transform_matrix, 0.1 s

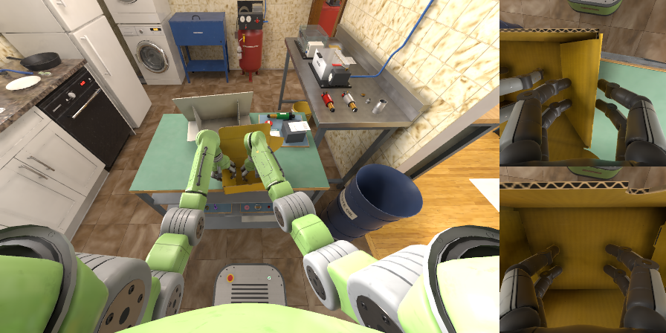R 567 -21 828, 1 0 -100, -16 99 0, 68, tips 18 -42 147, 18 42 146, -18 42 147, -18 -42 147. L 547 117 862, 2 -16 -99, -14 98 -16, 36, tips 18 28 145, 18 -25 145, -18 -24 145, -18 27 146. Base. Head 0 54. Camera 99 1 1559, 58 0 -81, 0 -100 0
right matrix: -0.987 -0.164 0.006 0.567 -0.163 0.987 0.004 -0.021 -0.007 0.003 -1.000 0.828; gripper: 0.068; thumb: 0.018 -0.042 0.147; index: 0.018 0.042 0.146; middle: -0.018 0.042 0.147; ring: -0.018 -0.042 0.147
left matrix: -0.990 -0.142 0.022 0.547 -0.144 0.976 -0.163 0.117 0.002 -0.164 -0.986 0.862; gripper: 0.036; thumb: 0.018 0.028 0.145; index: 0.018 -0.025 0.145; middle: -0.018 -0.024 0.145; ring: -0.018 0.027 0.146
base: 0.000 0.000 0.000
head: 0.001 0.949

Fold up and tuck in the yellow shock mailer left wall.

right matrix: -0.986 -0.165 -0.012 0.563 -0.165 0.986 0.000 -0.022 0.012 0.002 -1.000 0.811; gripper: 0.073; index: 0.018 0.047 0.148; middle: -0.018 0.043 0.147; ring: -0.018 -0.040 0.148
left matrix: -0.990 -0.143 0.014 0.548 -0.144 0.985 -0.098 0.118 0.000 -0.099 -0.995 0.847; gripper: 0.034; thumb: 0.018 0.026 0.145; index: 0.018 -0.024 0.145; middle: -0.018 -0.023 0.145; ring: -0.018 0.022 0.145
